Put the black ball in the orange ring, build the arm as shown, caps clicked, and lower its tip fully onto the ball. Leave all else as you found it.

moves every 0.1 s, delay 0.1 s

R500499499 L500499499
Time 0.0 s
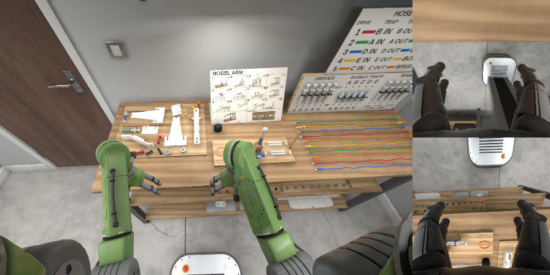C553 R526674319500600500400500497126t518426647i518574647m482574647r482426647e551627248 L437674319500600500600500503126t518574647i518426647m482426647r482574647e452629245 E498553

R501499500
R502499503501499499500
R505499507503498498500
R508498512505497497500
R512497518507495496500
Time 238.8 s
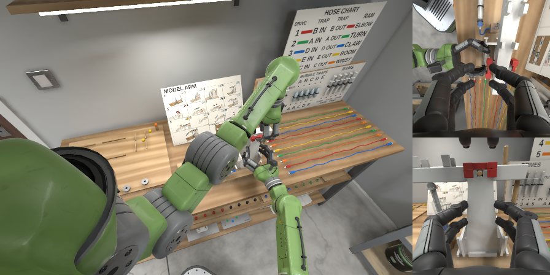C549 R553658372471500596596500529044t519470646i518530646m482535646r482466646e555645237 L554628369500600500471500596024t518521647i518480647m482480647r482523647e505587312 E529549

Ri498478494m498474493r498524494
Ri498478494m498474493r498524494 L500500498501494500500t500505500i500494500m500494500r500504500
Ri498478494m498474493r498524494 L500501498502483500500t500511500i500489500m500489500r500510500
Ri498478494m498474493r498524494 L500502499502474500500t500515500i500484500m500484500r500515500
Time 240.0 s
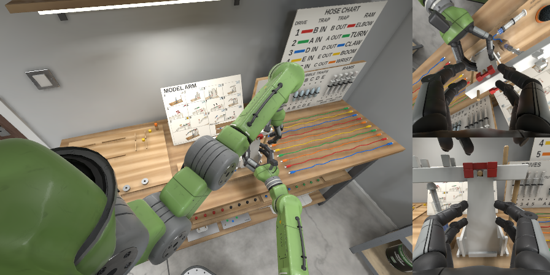C549 R553657372471500596596500529044t519470646i518530646m482535646r482466646e555644237 L554629369497600508405495531058t518537647i518463647m482464647r482537647e505587309 E529549

Ri498478494m498474493r498524494 L499501499503471497500
Ri498478494m498474493r498524494 L499502499503472498500e501505498
Ri498478494m498474493r498524494 L499501499503474498500
Ri498478494m498474493r498524494 L500502499503479498500
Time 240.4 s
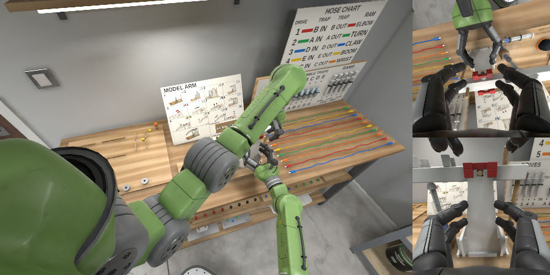C549 R553656372471500596596500529044t519470646i518530646m482535646r482466646e555644237 L554630369496599511401498488058t518537647i518463647m482464647r482537647e505587307 E529549

Ri498478494m498474493r498524494 L500500499502487499500
Ri498478494m498474493r498524494 L499500499501494499500
Ri499478494m499474493r499524494
Ri499478494m499474493r499524494
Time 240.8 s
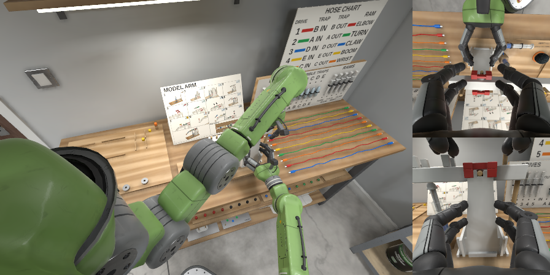C549 R553656372471500596596500529044t519470646i518530646m482535646r482466646e555644237 L554630369496599513404500471058t518537647i518463647m482464647r482537647e504587307 E529549

Ri499478494m499474493r499524494 L499499499500500500500
Ri499478494m499474493r499524494
Ri499478494m499474493r499524494
Ri499478494m499474493r499524494
Ri499478494m499474493r499524494 L499503499
Ri499478494m499474493r499524494 L499510498
Ri499478494m499474493r499524494 L499515498
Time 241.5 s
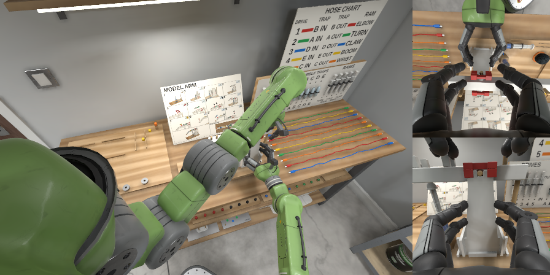C549 R553656372471500596596500529044t519470646i518530646m482535646r482466646e555644237 L554631369496599513404500471058t518537647i518463647m482464647r482537647e504588306 E529549

Ri499478494m499474493r499524494 L499514499
Ri499478494m499474493r499524494 L499509499
Ri499478494m499474493r499524494 L499504499
hold
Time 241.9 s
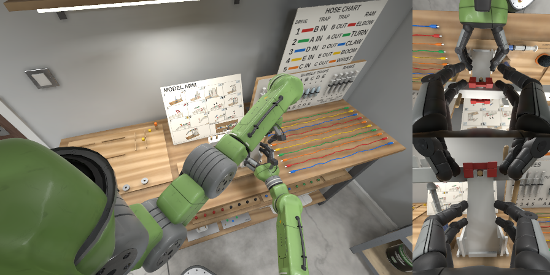C549 R553656372471500596596500529044t519470646i518530646m482535646r482466646e555644237 L553636369496599513404500471058t518537647i518463647m482464647r482537647e504591306 E529549

hold
Lt500498500i500502500m500502500r500498500
Lt500495500i500505500m500505500r500495500
hold
Lt500495500i500505500m500505500r500495500
Lt500495500i500505500m500505500r500494500
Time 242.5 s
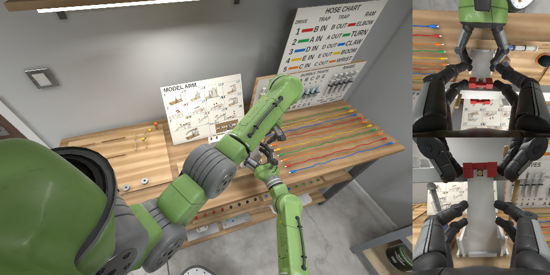C549 R553656372471500596596500529044t519470646i518530646m482535646r482466646e555644237 L554636369496599513404500471049t518532647i518467647m482468647r482533647e504591306 E529549

Lt500498499i500503499m500503499r500497499
Lt500494499i500509498m500510498r500490498
Lt500489497i500517495m500518495r500483495
Lt500485496i500521494m500524493r500476493
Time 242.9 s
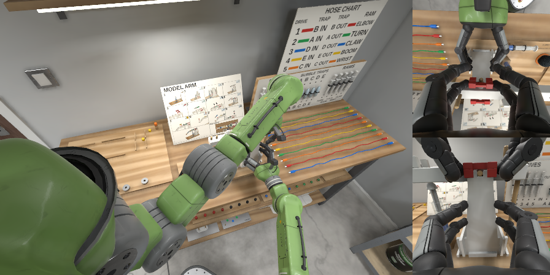C549 R553656372471500596596500529044t519470646i518530646m482535646r482465646e555644237 L554636369496599513404500471037t518527646i518474645m482470646r482529647e504591306 E529549

Lt500503501i500495502m500502500r500498500
hold
Lm500503500
Lm500504500
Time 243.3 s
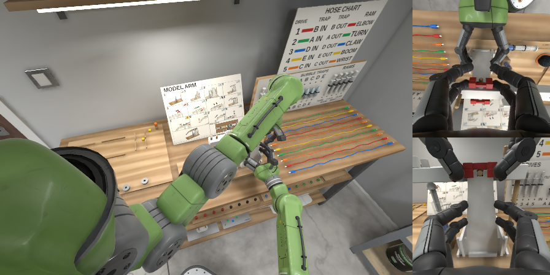C549 R553656372471500596596500529044t519470646i518530646m482535646r482466646e555644237 L554636369496599513404500471034t518526646i518476646m482470647r482530647e504591306 E529549

Lm500505500r500497500
Lr500496500
Lm500506499
L499498499m500506499r500495499
L499497499m500507499
L499496499r500494499
